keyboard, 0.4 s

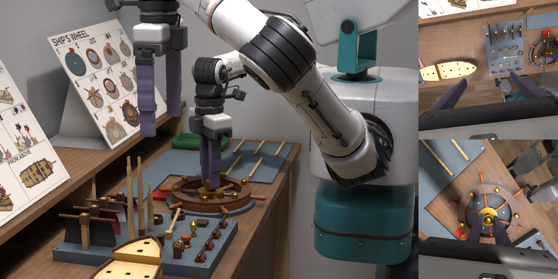R 0 538 1534, 1 100 0, 46 -1 -89, 28. L -84 294 1162, 0 100 0, 26 0 97, 128. Base. Camera 584, 0 27 96, 100 1 0

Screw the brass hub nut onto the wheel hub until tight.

R> e51 x28
